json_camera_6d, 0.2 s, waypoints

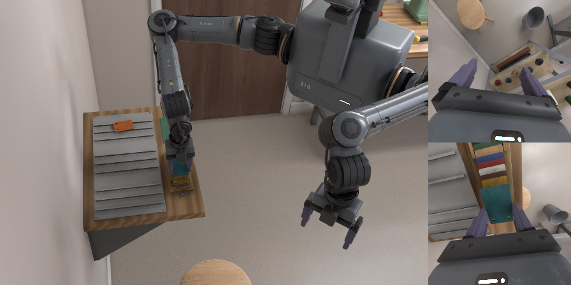R -117 87 1678, -4 70 71, 98 -10 16, 53. L 256 201 1112, -5 70 71, 83 42 -36, 94. Base. Camera 1331, 5 -70 -71
{"right": {"position": [-0.117, 0.087, 1.678], "rotation": [-0.182, -0.705, 0.685, 0.982, -0.102, 0.156], "gripper": 0.053}, "left": {"position": [0.256, 0.201, 1.112], "rotation": [0.557, -0.572, 0.602, 0.829, 0.424, -0.365], "gripper": 0.094}, "base": [0.000, 0.000, 0.000]}

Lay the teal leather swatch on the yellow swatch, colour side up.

{"right": {"position": [-0.118, 0.091, 1.681], "rotation": [-0.183, -0.704, 0.686, 0.982, -0.102, 0.158], "gripper": 0.049}, "left": {"position": [0.256, 0.201, 1.112], "rotation": [0.557, -0.572, 0.602, 0.829, 0.424, -0.365], "gripper": 0.094}, "base": [0.000, 0.000, 0.000]}
